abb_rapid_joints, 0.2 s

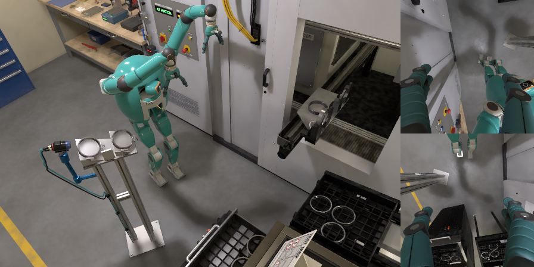R joints 125 30 -62 62 109 -115 -23, 437 16 1263, 0 0 -100, 0 100 0, 126, tips 0 -75 146, 12 74 147, -12 74 147. L joints 3 146 20 72 -36 110 -83, 335 400 1335, 0 0 -100, 0 -100 0, 126, tips 0 75 145, 12 -74 147, -12 -74 147. Torso joints 480. Base. Camera 1713 -700 2363, -58 39 -72, 63 77 -9
T_ROB_R: MoveAbsJ [124.9,29.7,-61.9,61.9,109.5,-115.4,-22.5], vmax, fine, tool0;
T_ROB_R: g_MoveTo 126.1;
T_ROB_R: Set_thumb [0.0,-74.9,145.6];
T_ROB_R: Set_index [11.5,73.6,146.7];
T_ROB_R: Set_middle [-11.5,73.6,146.7];
T_ROB_L: MoveAbsJ [3.2,146.0,20.2,72.0,-36.5,110.5,-83.1], vmax, fine, tool0;
T_ROB_L: g_MoveTo 126.1;
T_ROB_L: Set_thumb [0.0,75.1,145.5];
T_ROB_L: Set_index [11.5,-74.1,146.5];
T_ROB_L: Set_middle [-11.5,-74.1,146.5];
Set_torso [479.9];
Set_base [0.0,0.0,0.0];

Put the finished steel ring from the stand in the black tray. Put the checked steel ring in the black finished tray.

T_ROB_R: MoveAbsJ [124.9,29.9,-61.8,62.0,109.5,-115.5,-22.5], vmax, fine, tool0;
T_ROB_L: MoveAbsJ [3.2,146.2,20.3,71.8,-36.4,110.7,-83.0], vmax, fine, tool0;
Set_base [21.5,-8.3,-4.9];
